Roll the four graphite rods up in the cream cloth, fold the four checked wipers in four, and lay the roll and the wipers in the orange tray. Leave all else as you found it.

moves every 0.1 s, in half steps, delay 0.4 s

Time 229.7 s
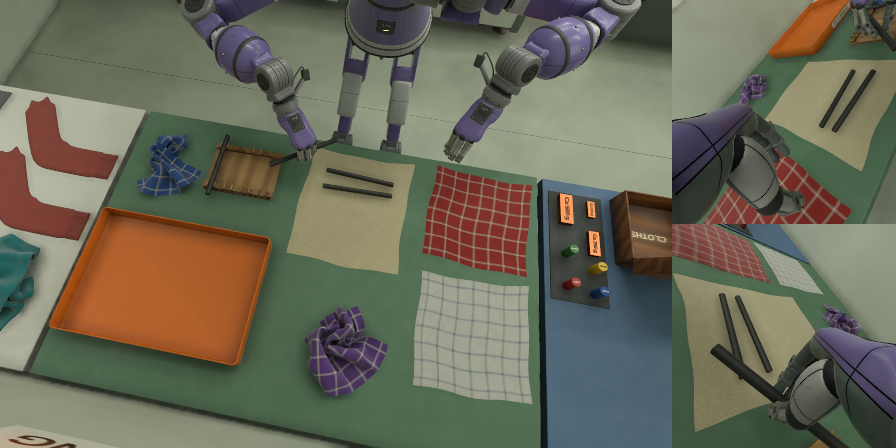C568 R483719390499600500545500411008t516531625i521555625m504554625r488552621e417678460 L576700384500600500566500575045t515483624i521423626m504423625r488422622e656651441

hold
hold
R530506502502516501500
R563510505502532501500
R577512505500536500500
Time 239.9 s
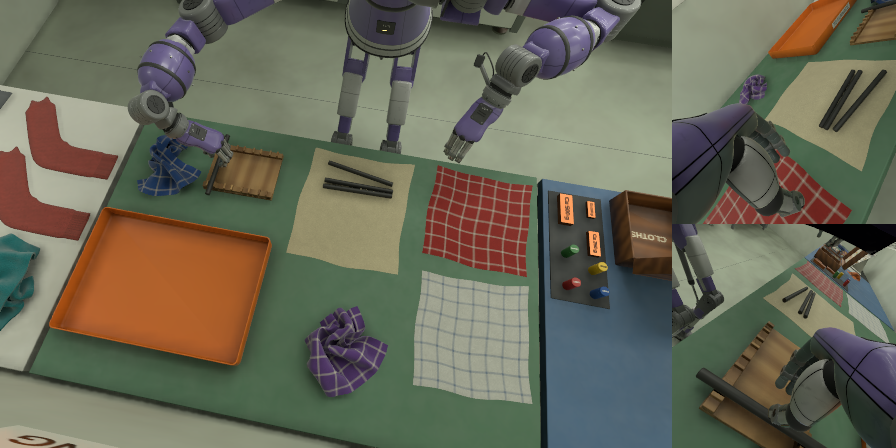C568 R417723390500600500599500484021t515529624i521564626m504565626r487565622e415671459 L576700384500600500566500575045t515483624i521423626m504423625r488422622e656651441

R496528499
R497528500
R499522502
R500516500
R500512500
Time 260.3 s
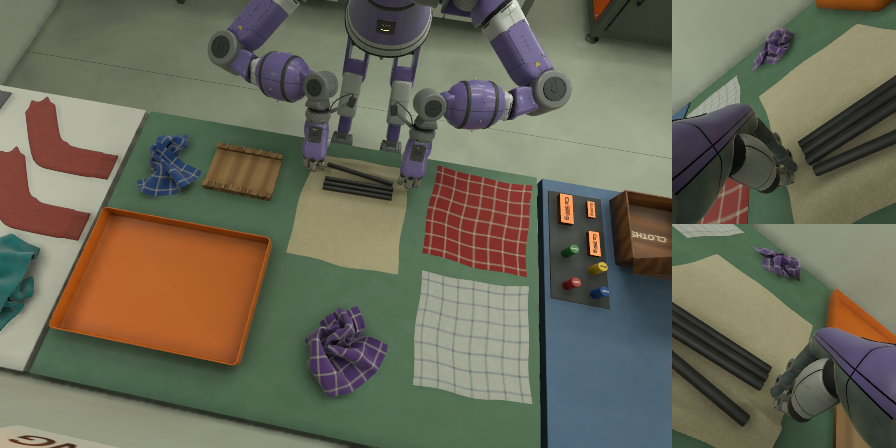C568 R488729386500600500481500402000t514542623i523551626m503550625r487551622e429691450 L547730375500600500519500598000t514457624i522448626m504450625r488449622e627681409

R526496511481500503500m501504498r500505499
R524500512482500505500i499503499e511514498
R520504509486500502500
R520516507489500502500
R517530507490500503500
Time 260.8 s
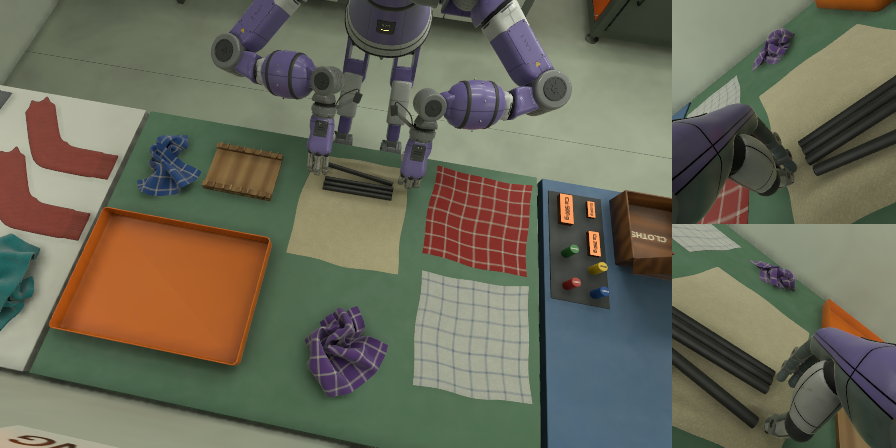C568 R493727388498599488481487403048t515515624i522578626m504579626r488576622e431695450 L547730375500600500519500598000t514457623i522448625m504450625r488449622e627681409

R511532505493500503500
R507526500
R501514491498500499500
R498506482
R496502478
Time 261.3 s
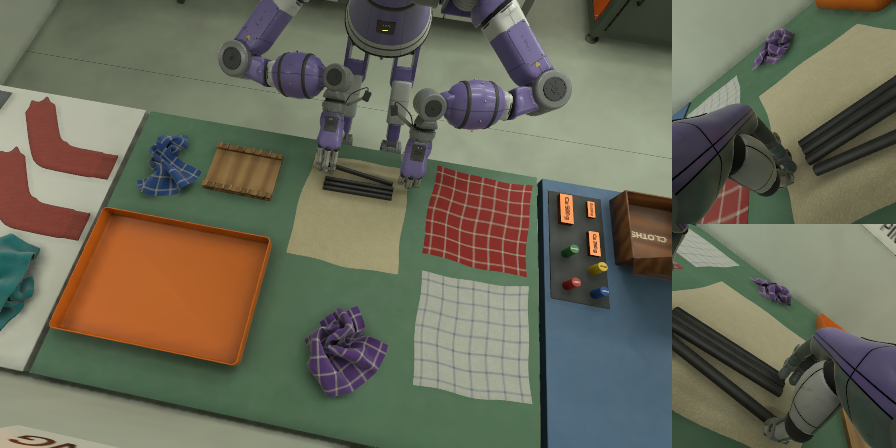C568 R498732390495597476481475405051t515514624i521579626m504580625r487580621e434700452 L547730375500600500519500598000t514457623i522448625m504450625r488449622e627681409

R495500479
R495500479
R497500481
R497500481
R497500481
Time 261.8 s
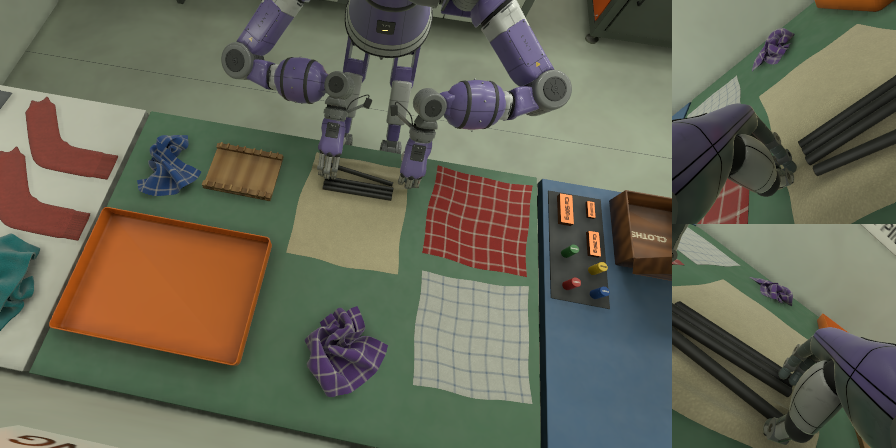C568 R498734386495597475481475405051t515514624i521579626m504580625r487580621e435700451 L547730375500600500519500598000t514457623i522448625m504450625r488449622e627681409

R497500483 Lt500497499
R498500486e499492492
R498500489t501501500 Li500502500
R499500492
hold
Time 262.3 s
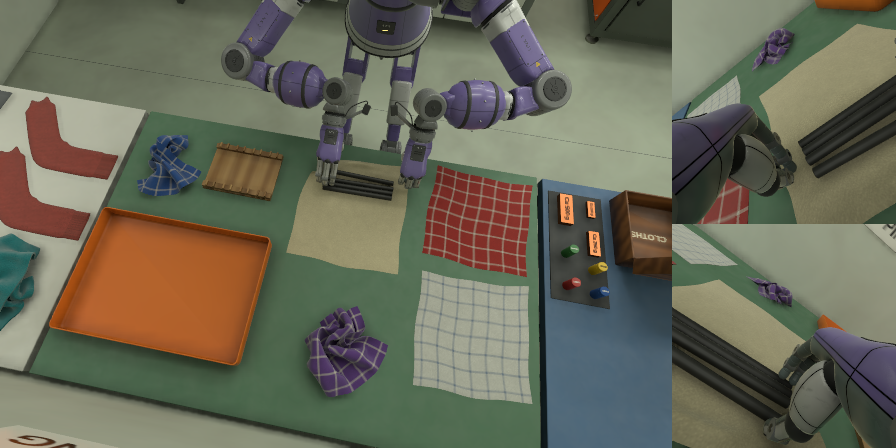C568 R497734381495597475481475405051t515514624i521579626m504580625r487580621e435699449 L547730375500600500519500598000t514457623i522448625m504450625r488449622e627681409

hold
hold
hold
hold
hold
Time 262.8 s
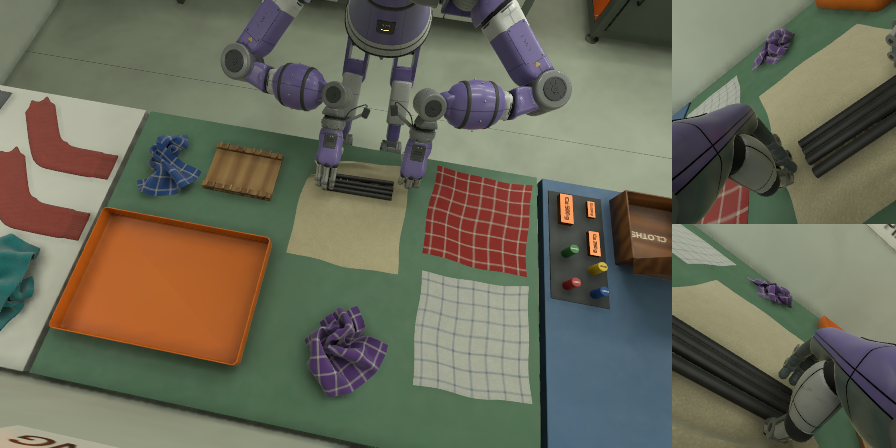C568 R497734379495597475481475405050t515514624i521579626m504580625r487580621e435698448 L547730375500600500519500598000t514457623i522448626m504450625r488449622e627681409

hold
R499500502 L499500502500502500500
R499502504 L500500503500506500500t500504501i501495501m500494501r499494501
R500502507 L501500506500510500500t500518502i501483502m500485502r500486501
R500502510 L500498507499512502500t500527501i501475500m499475502r500477500
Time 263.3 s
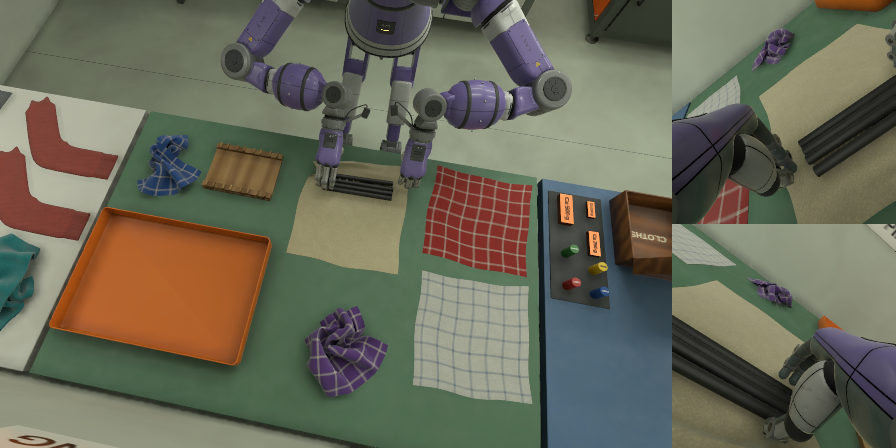C568 R497734379495597475481475405050t515515624i521579626m504580625r487580621e435698448 L547730375500600500519500598000t514457623i522448626m504450625r488449622e627681409

R501502513 L501498508499516502500t500525500i499478499m500477500r501477499
R501502516 L501500508500516500500t500514499i499486498m500485498
R500500517 L501500508500516500500i499494499r500493499
R498500520 L503500507500516500500t501501500
R500500522 L504500508500514500500
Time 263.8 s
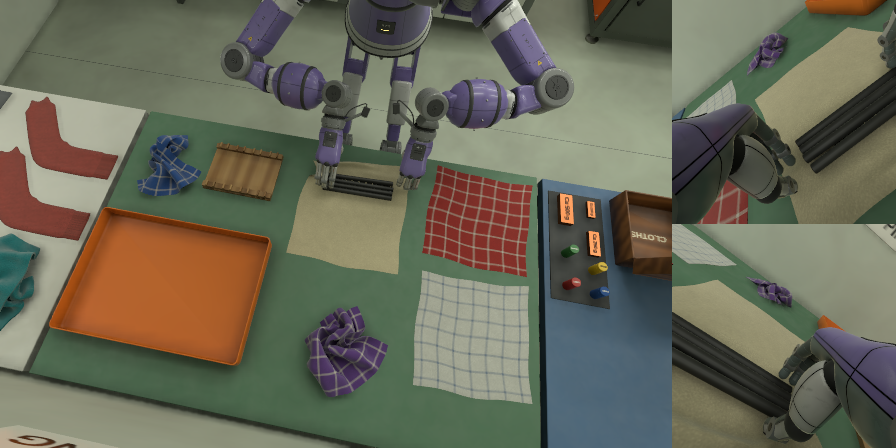C568 R497734381495597475481475405050t515515624i521579626m504580625r487580621e435699450 L547729376500600500528500596040t514481625i523426627m503427627r487427622e630679410

R500500522 L504498508500514500500i499501500
R501500520t499499500 L503498507500514500500e512484504
R499500519 L501498506500516500500
R496500519 L503500507500518500500
R495498518502496501500 L503500510500518500500
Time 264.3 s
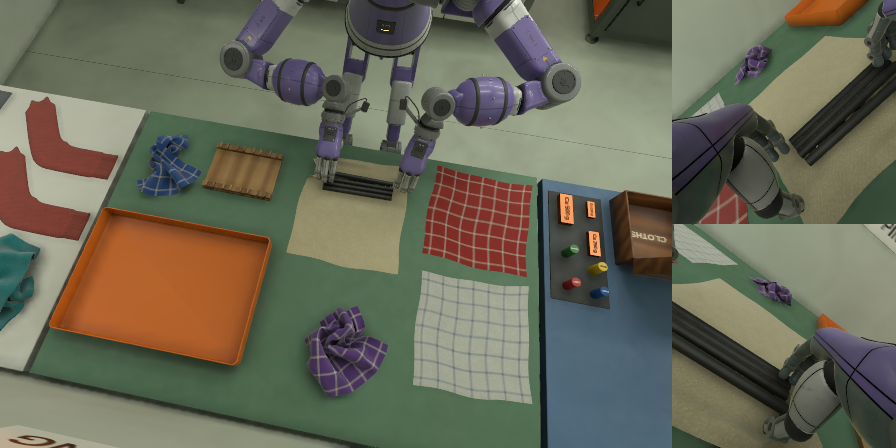C568 R497734386495597475481475405049t516515624i521579626m504580625r487580621e434699452 L548729378500600500540500592051t515486624i522420626m504421625r488420621e633678412

R492494519507488500500 L503500510500520500500
R489486516511478498500e462460510 L503500510500522500500
R485480514514470498500e454446514 L501498508500524500500
R488480511516466499500e454442514 L501498508500522500500
R488484506513466499500 L503500507500520500500
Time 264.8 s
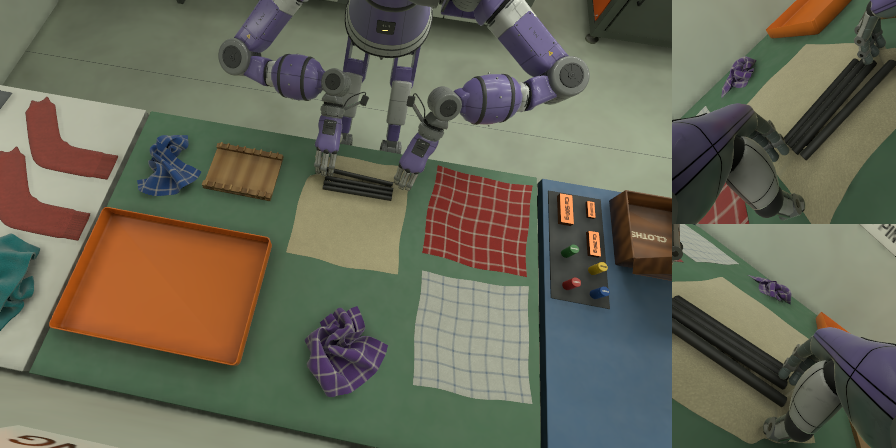C568 R496734392496597477485476404050t515514624i521579626m504580625r487580621e431698455 L548729381500600499555500583051t515486624i521421626m504421625r487420621e637674414

R489490505512468501500 L503502507502518501500
R489494505512470501500 L504500505502516501500
R490496503512470501500 L504498505500516500500
R492496501509470501500 L502500504500516500500
R492496501508472503500 L501500506500514500500
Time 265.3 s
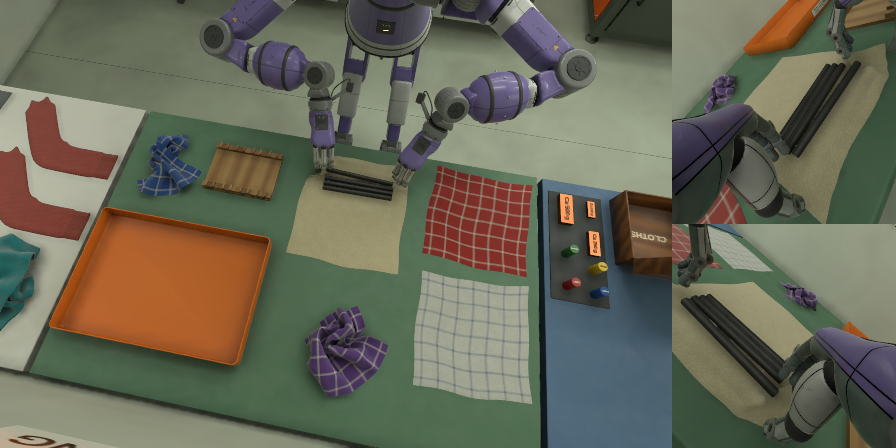C568 R493730394501599487510487401050t515514624i521579626m504580625r487580621e421685459 L549729382500600499569501572051t515486624i521421626m504421625r487420621e640671416

R493496503508470503500 L502500504500512500500
R493496503506470502500 L501500506500512500500
R494498501504474501500 L500502503501510498500
R496500499504478501500 L500500503501506498500
R497500498503484502500 L500500500500504500500
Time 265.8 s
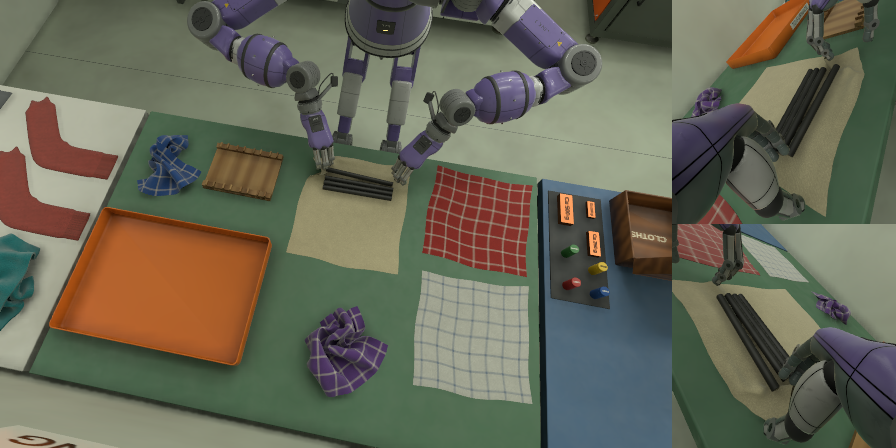C568 R491729396501600496536496407050t515514624i521579626m504580625r487580621e417677460 L549729384500600499578501562051t515486624i521421626m504421625r487420621e641669417

R500500500502488501500
R500498500 L500500500
hold
R500500500
hold
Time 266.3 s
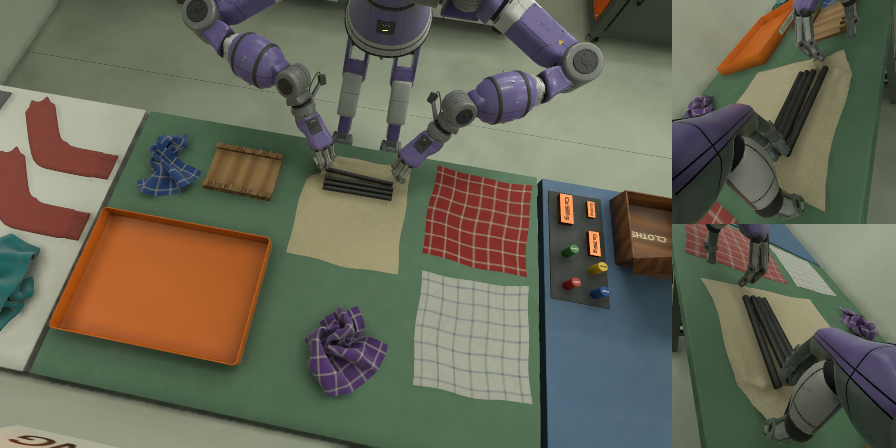C568 R490729396500600500554500416050t515514624i521579626m504580625r487580621e416674460 L550729384500600500582500557051t515486624i521421626m504421625r487420621e641669418

hold
Lt500502501i499496501m500504499r500501500
Lt500510501i498487501m501517489r500513496
Lt500519500i496482500m502530471r501531479
Lt500522498i495482498m502529458r502537456
Lt500516497i496486497m502515465r502524453
Lm501505480r501508472
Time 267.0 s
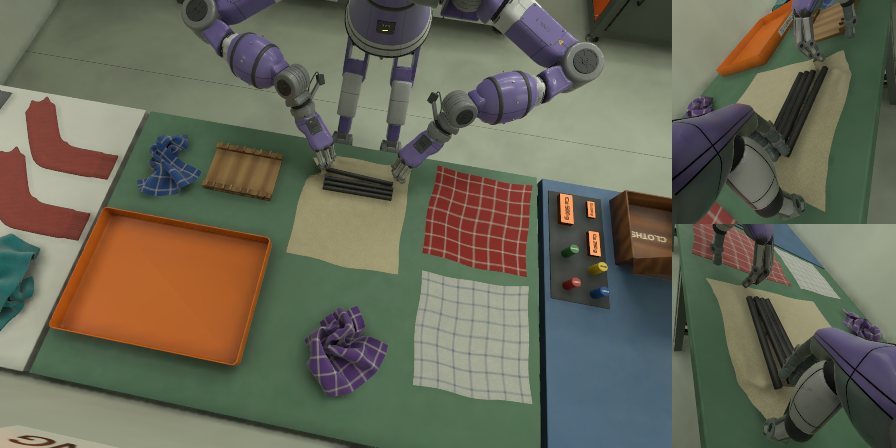C568 R490728396500600500555500417050t515514624i521579626m504580625r487580621e416674460 L550729384500600500582500557053t515490625i520415627m504428622r487424621e642669418

Li500497499m500501492r501501490
Lr501499495
Lr500499496
Rt500499500i500502500m500498500
Rt500493501i499509501m500488495r500493498
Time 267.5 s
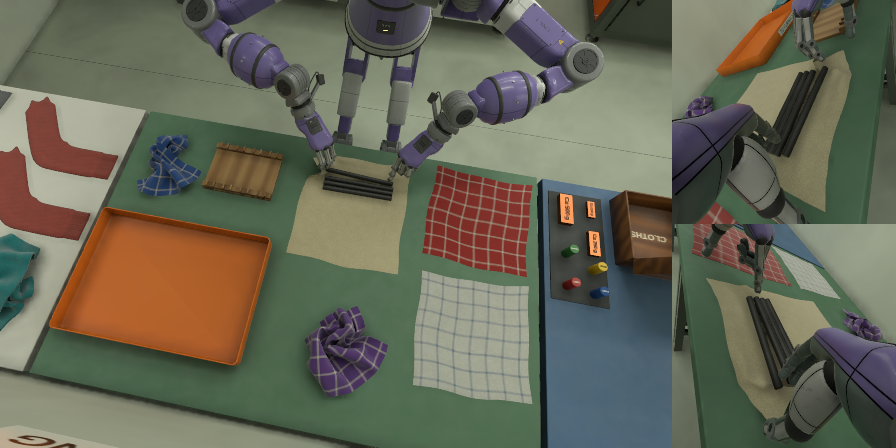C568 R490728396500600500555500417050t515514624i521579626m504580625r487580621e416674460 L550729384500600500582500557071t515511623i515395624m506456577r490461570e642669418

Rt500484501i496517500m501474479r501477487
Rt500479499i495519499m502469461r502462464
Rt501481498i496517497m502478461r502471455
Rm501491473r502486465
Rt500495499
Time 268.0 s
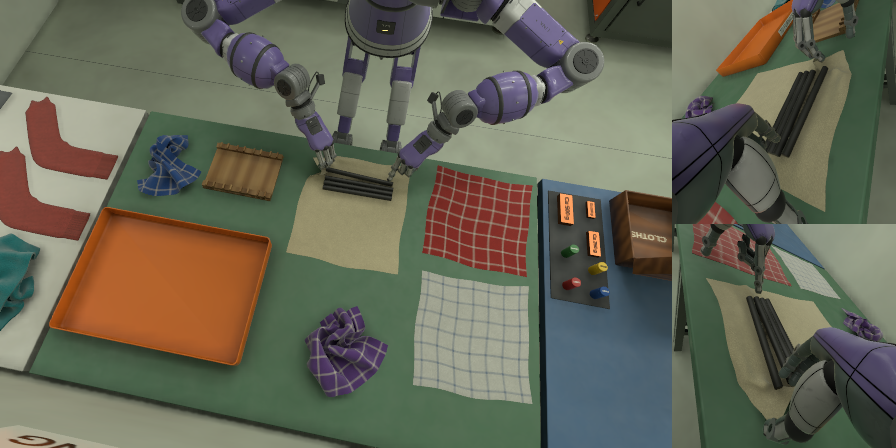C568 R490728396500600500555500417053t515510625i520586626m504571622r487575620e416674460 L550729384500600500582500557072t515512623i515395624m506456575r490460566e642669418

Rm500500495r501499493
Rr500500495
hold
Rm500500499
hold
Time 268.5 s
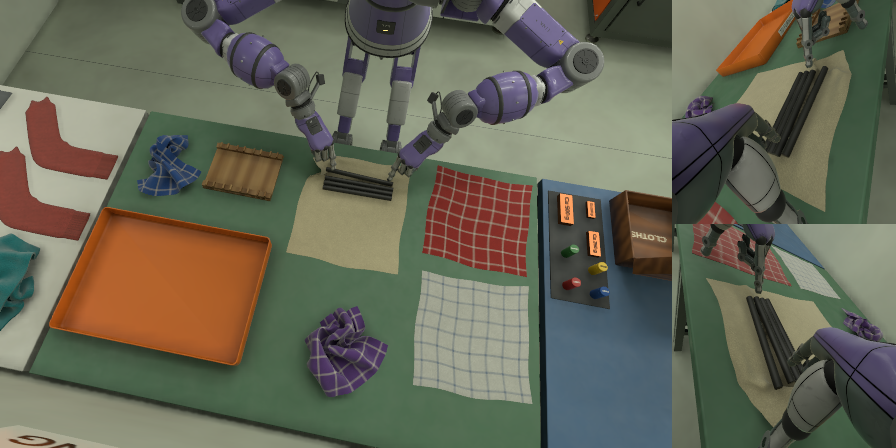C568 R490728396500600500555500417072t515488623i516606624m506544576r490540570e416674460 L550729384500600500582500557072t515512623i515395624m506456575r490460566e642669418

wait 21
R500500500500494500500t500505501i500489502 L499500502500504500500t501489502i500509502
R500500500500486500500t500510502i500484502 L498500503500508500500t501483502i500515502
R502500501502480501500t500511501i500484501 L498500503500510500500t500483501i500515501
R503502502502476501500t500513500i500488500 L497500505501512498500t500488500i500511500
R504502501502470501500t500510500i500489500 L497502505501516498500t500488500i500510500
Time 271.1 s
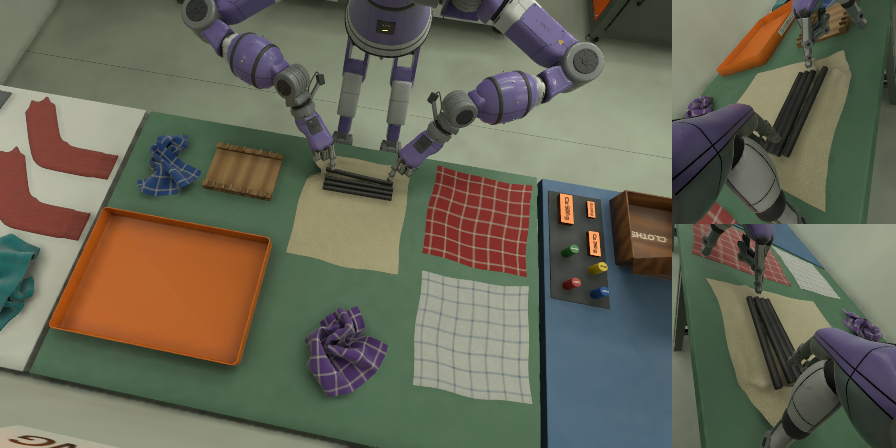C568 R490728396500600500556500417072t515488623i516605624m506544574r490540567e416674460 L550729384500600500583500557071t515512623i515395624m506456575r490460566e642669417

R504502501502464501500t500511500i500495500e499486487 L495502507501518498500i500510500
R504502501500464500500t500511500i500495500 L494502508501518498500t500490500i500506500m500500499r500500499
R502504501500466500500t500503500i500496500r500500499 L494504508501518498500t499500500i500500499r501500500
R503506502502466501500t501512499i501484498m500500498r500500498 L495504507500518500500t500498499i500505499r501500500
R504506501502468501500t500501500i500499500m500499500r500501500 L495504507500516500500t501488498i501516498m500500498r500500498
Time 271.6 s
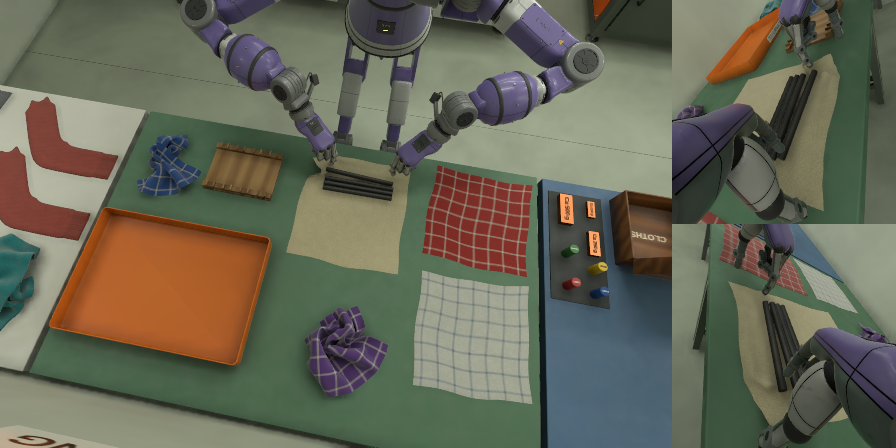C568 R491729396499600501575501434040t515507625i516581626m506544574r490540567e416672458 L549729386501600500589499545035t515487624i515418626m506456575r490460566e641668417

R504504501500470500500t500503500i500499500 L495504507501516498500t500497500i500503500m500501500r499500500
R502506501500472500500t499498500i499507501m500500501r500500501 L497506505501516498500t500504501i500495501m500500501
R502506501502474501500 L497506505500516500500i499491501
R503508500502476501500 L497508505500516500500
R503508500500478500500 L497508505500516500500e494494491
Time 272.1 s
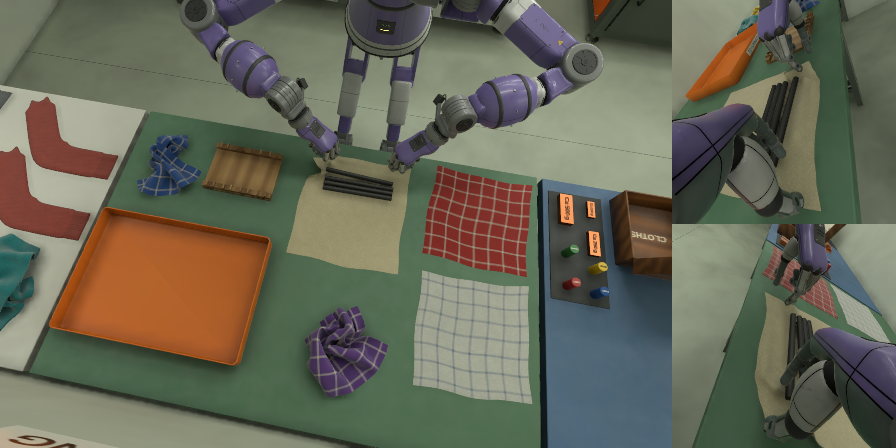C568 R492730397498600501590502456027t516517624i516573625m506543574r490540566e417671455 L547730387502600500595498532020t516478623i516430624m506456573r490460565e640668415

R504510501500480500500 L497508505500514500500
R502512501500482500500 L497510505500512500500
R502514501500482500500 L498514503501512498500
R502514501500486500500 L498514503501512498500
R502514501500490500500 L496514502500510500500
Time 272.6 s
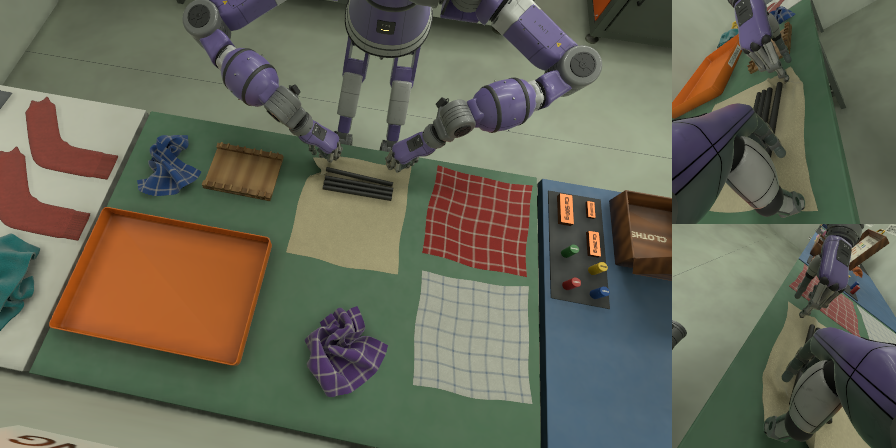C568 R492732397498600501598502478030t515516624i515578626m506543574r490540566e419673451 L546732389502600500598498517031t515485625i515422625m506456574r490460566e639667413

R500510500500494500500 L499512502
R500508500500496500500 L499508502500504500500
hold
hold
hold
